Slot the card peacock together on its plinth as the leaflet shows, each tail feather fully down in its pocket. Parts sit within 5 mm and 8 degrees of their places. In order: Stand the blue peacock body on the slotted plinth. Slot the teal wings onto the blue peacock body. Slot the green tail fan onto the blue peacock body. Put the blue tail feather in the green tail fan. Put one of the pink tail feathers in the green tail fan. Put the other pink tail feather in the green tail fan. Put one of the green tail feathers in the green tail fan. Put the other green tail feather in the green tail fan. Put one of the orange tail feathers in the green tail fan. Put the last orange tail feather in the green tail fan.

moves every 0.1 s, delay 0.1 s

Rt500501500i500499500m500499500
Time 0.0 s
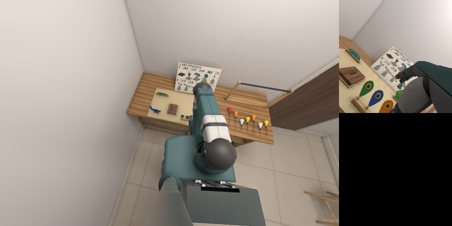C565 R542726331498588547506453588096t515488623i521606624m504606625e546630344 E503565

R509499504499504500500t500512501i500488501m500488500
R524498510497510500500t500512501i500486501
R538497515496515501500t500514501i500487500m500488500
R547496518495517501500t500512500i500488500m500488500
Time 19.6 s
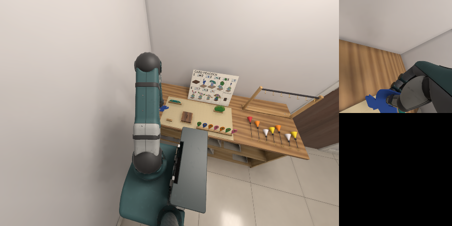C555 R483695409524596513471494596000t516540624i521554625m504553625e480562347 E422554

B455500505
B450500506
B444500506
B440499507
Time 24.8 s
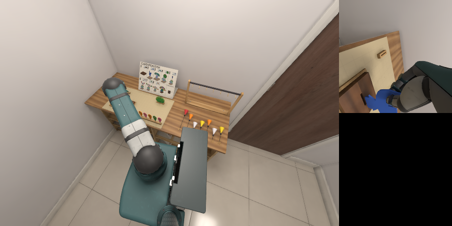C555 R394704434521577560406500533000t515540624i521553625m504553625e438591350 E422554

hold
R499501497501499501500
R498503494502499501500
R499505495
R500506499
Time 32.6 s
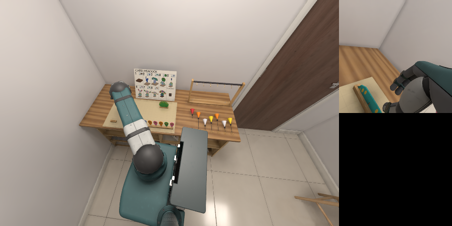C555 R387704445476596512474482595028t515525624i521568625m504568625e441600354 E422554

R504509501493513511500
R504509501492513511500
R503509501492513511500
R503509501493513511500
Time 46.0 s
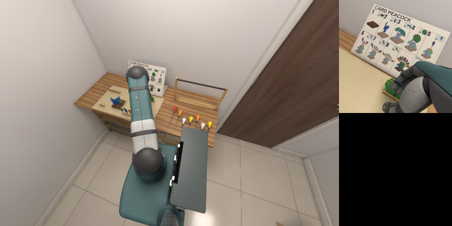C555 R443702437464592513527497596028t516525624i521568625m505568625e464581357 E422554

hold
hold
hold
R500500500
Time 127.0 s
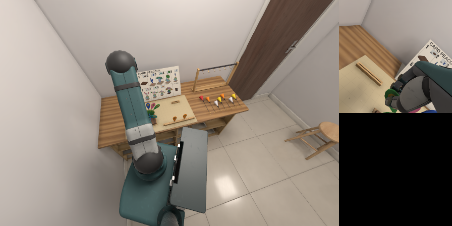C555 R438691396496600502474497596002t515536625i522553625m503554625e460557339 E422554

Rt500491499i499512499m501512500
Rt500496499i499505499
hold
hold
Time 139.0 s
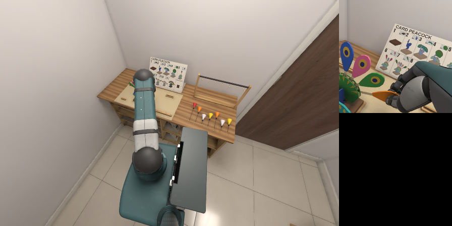C555 R454696457463590524537490593000t515539624i522552625m504551625e472587360 E422554

R493504503
hold
hold
hold
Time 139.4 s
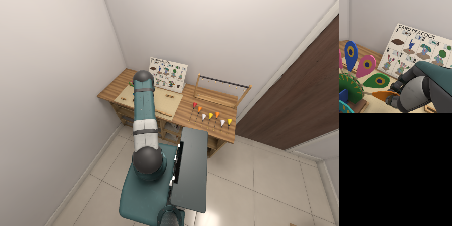C555 R452698458463590524536490593000t515539624i522552625m504551625e471589360 E422554

hold
R496502502500500501500
R493504504
R491505505500500501500
R492505504500500501500
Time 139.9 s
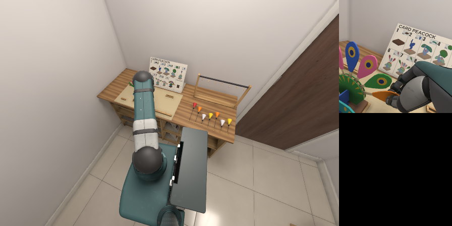C555 R450698459462589524536490593000t515539624i522552625m504551625e470590360 E422554

R495503502
Rt500512496
hold
hold
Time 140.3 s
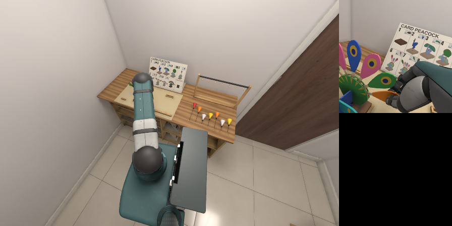C555 R448700460461589524536491593000t515539624i522552625m504551626e469592361 E422554

hold
hold
Rt500509497i499494498m501496498
Rt500503499i500498499m500499499
Rt500499500i500501500m500501500
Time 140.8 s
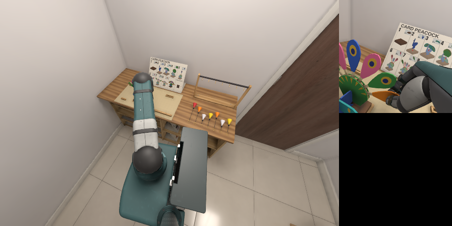C555 R448700460461589524536491593000t515538624i522552625m504551626e469592361 E422554

Rt500497500i500503500m500503500
Rt500495500i500505500m500505500
Rt500485500i500516500m500514500
Rt500489500i500514500m500514499
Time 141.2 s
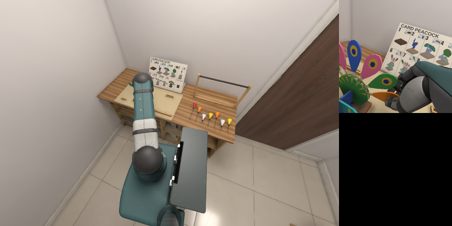C555 R448700460461589524536491593006t515534624i522556625m504555626e469592361 E422554

Rt500494500m500511500
Ri499503500
hold
R502498499
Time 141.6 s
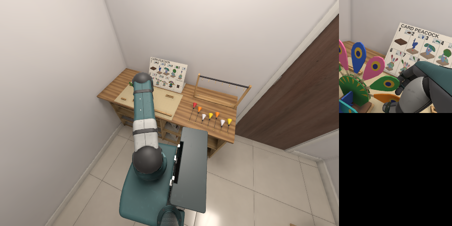C555 R448700460461589524536491593028t515525624i521568625m504568625e469592361 E422554

R510489495500502500500
R518477492500503501500
R517464491502506505500
R508458492504508509500
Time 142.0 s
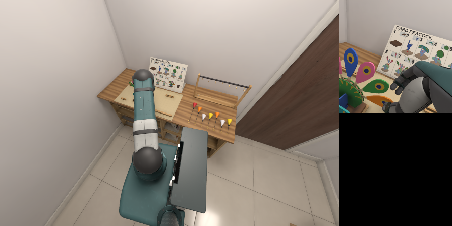C555 R453693458461588526539491592028t515525624i521569625m504569626e471587359 E422554

R493464490506508512500
R479475485507507514500
R467490479506504516500
R459504476506503516500
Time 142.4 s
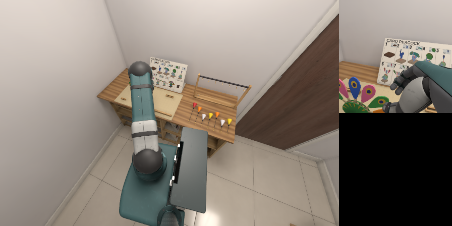C555 R448679453448577538550491586028t515525624i521569625m504569626e471575354 E422554

R459519477506502517500
R463530478505502517500
R469534481504501515500
R475532484504501513500
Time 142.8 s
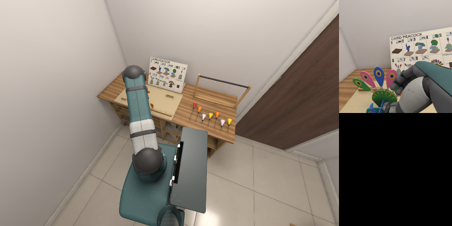C555 R432687444434559546555497584028t515525624i521569625m504569626e463580355 E422554

R485519491503501508500
R494507497501500503500
hold
hold
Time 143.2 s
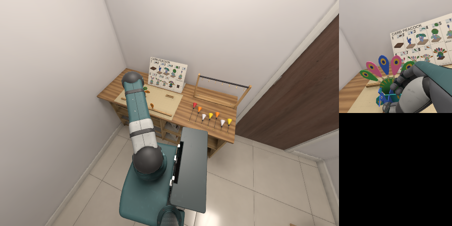C555 R426694441429551548555499583028t515525624i521569625m504569626e458589358 E422554

hold
B494500502
B483500505
B470500508
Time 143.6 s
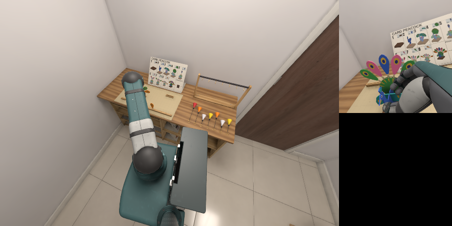C555 R427694441429552548555499583028t515525624i521569625m504569626e459589358 E422554

B459500511
B450499514
B443499517
B437499518
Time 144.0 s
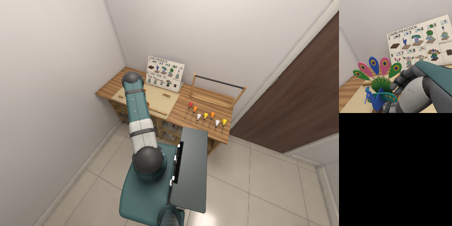C555 R426694441429551548555499583028t515525624i521569625m504569626e457589359 E422554

B433499518
B433499519
B436499519
B441499518
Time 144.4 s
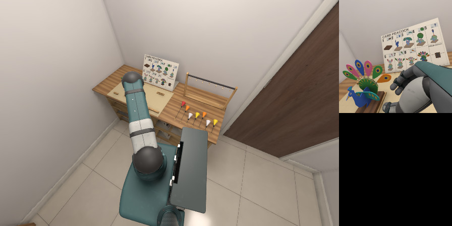C555 R426693441429551548555499583028t515525624i521569625m504569626e455589359 E422554

B448499516
B457499512
B467500509
B479500505
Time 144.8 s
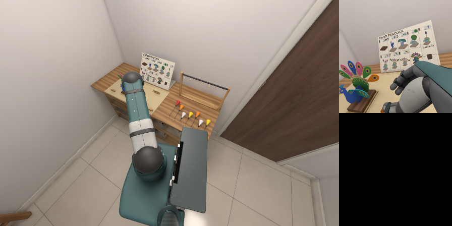C555 R426694441428551548555499583028t515525624i521569625m504569626e456589358 E422554

B491500503
hold
hold
hold
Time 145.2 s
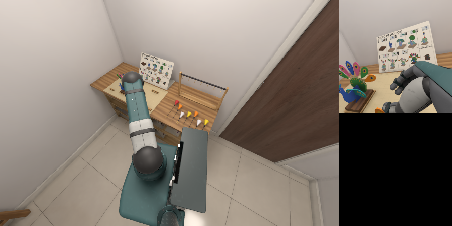C555 R426694441429551548555499583028t515525624i521569625m504569626e459589358 E422554

hold
R497514500501499500500t500505500i500495500m500494500
R492528502502499501500
R485531506502498501500t500505500i500495500m500494500
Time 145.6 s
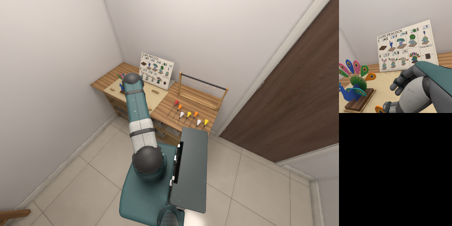C555 R425698442428551548555499584023t515528624i521566625m504566626e458591359 E422554

R480525511501497500500t500504500i500495500m500494500
R478521513501497500500t500504500i500495500m500494500
R480518512500498500500t500504500i500495500m500494500
R488510508500499500500t500504500i500495500m500494500
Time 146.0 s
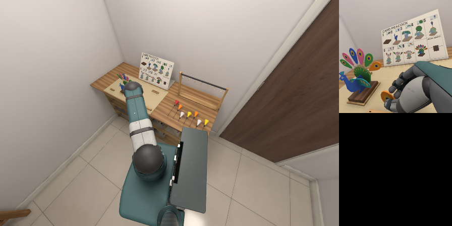C555 R417708446426550546551498586011t515533624i521560625m504558626e454605360 E422554

R496503503t500504500i500495500m500494500
R501500500t500504500i500495500m500495499
Rt500504500i500494500m500499499
Rt500505500
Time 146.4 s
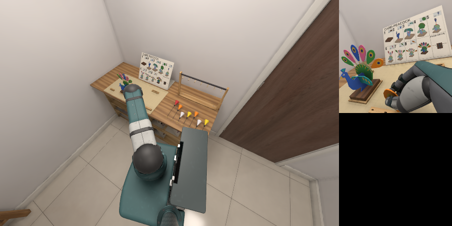C555 R415710448426550545551498586001t516537624i521554626m503553626e453609360 E422554

Rt500503499i500498499m501497499
R500500500500500500500t500507497i500495497m501494498
Rt501512495i499492496m501493497
hold
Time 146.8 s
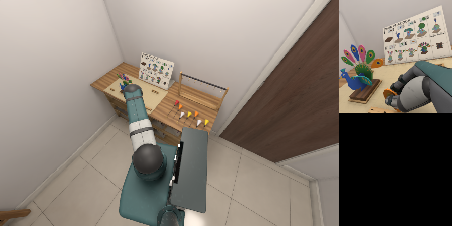C555 R415710447426550545551498586000t516539624i521552625m504553626e453609360 E422554

hold
Rt501512496
R499498500
R499489499
R501478498500500499500
R507468494500499495500
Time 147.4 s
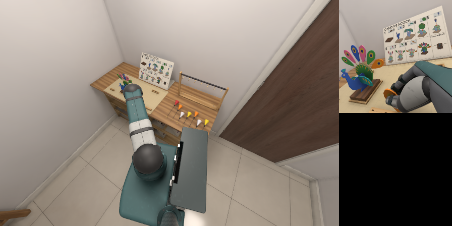C555 R415708447426550545551498586000t516539624i521552625m505552625e453607360 E422554

R513461489499498490500
R517458485499496487500
R518457482498496485500
R519457481498495485500
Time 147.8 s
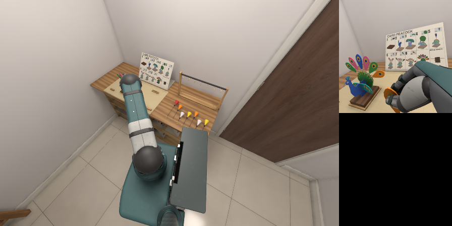C555 R420693443431559543548492588000t516539624i521552625m505552625e456589357 E422554

R519456482498495485500
R519457482498494485500
R519457482498494485500
R519457482497494485500
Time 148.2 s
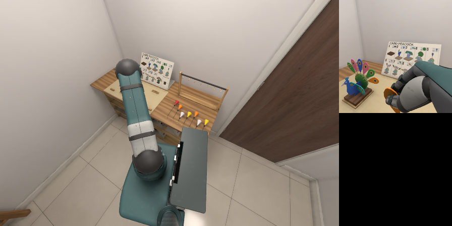C555 R429675435443573536539485591000t516539624i521552625m505552625e461567348 E422554

R519457482497494485500
R517461483497494486500
R515467486497495489500
R509481492498497493500
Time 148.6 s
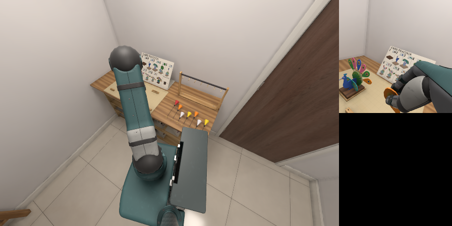C555 R437658428456585529527482594000t516539624i521552625m505552625e467550334 E422554

hold
hold
R499499501
R499499500
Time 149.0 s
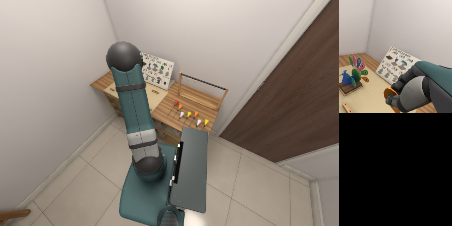C555 R440654425461588527524482595000t516539624i521552625m505552625e469546329 E422554

B502500498
B507500496
R499500500 B513500494
B518500493
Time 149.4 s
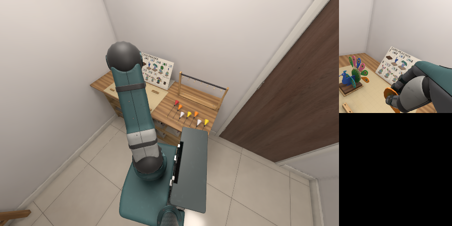C555 R439654425460588527524482595000t516539624i521552625m505552625e468546329 E422554

B523500491
B528500488
B533500486
B538499484
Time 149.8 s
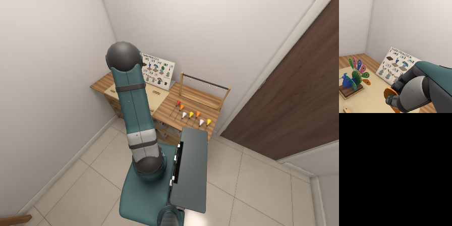C555 R439653425460588527524482595000t516539624i521552625m505552625e468546329 E422554

B543499482
Rm500496498 B547499481
B550499480
R500500500 B554499477
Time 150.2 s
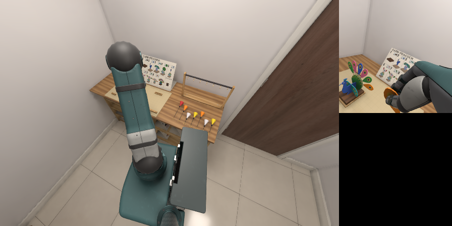C555 R439654425460588527524482595000t516539624i521552625m504552625e468546329 E422554

R501500500 B558499476
B562499475
B565498473
B568498471
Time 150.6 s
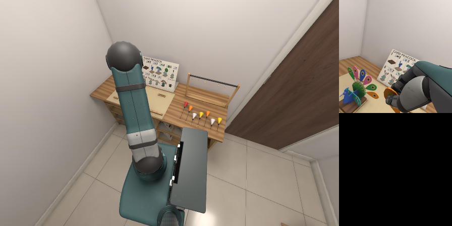C555 R440654425461588527524482595000t516539624i521552625m504552625e469546329 E422554

B569498472
B572498472
B573498470
B575498469
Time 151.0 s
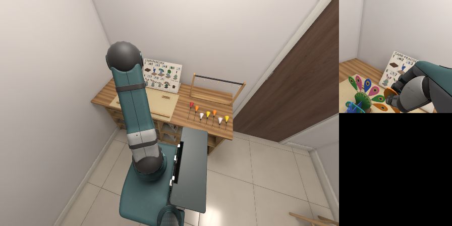C555 R440654425461588527524482595000t516539624i521552625m504552625e469546329 E422554

B575498469
B577498468
B577497468
B577497468
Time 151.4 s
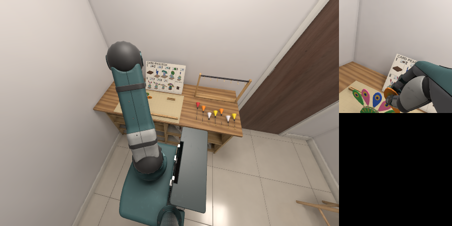C555 R440654425461588527524482595000t516539624i521552625m504552625e469546329 E422554

B577498470
B575498471
B573498469
B573498469
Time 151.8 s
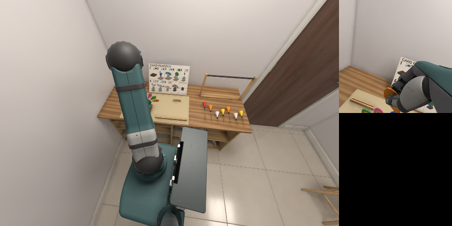C555 R440654425461588527524482595000t516539624i521552625m504552625e469546329 E422554

B570498472
B568498472
B565498473
B563498474
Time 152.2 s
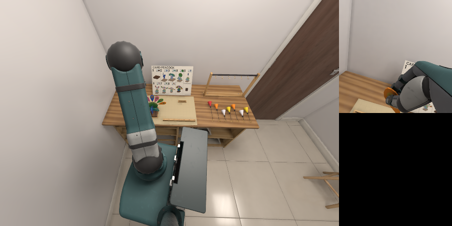C555 R440654425461588527524482595000t516539624i521552625m504552625e469546329 E422554

B559498477
B556498478
Rt501513495i500493497m500496499 B552499480
B548499482
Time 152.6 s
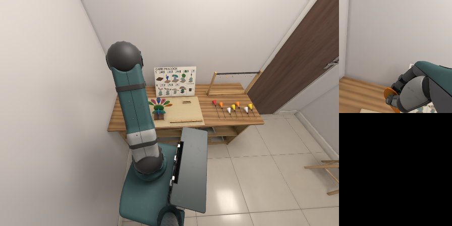C555 R440654425461588527524482595000t516539624i521552625m504552625e469546329 E422554

R499500500 B543499483
R500500500 B538499484
B534499486
B530499488
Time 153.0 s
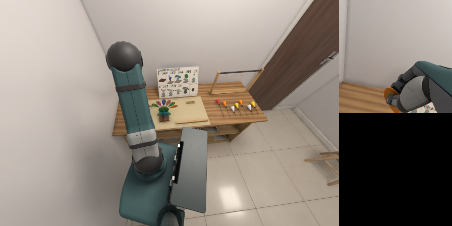C555 R440654425461588527524482595000t516540624i521553625m504552626e469546329 E422554

B525499491
B519499494
B513499495
B508500496
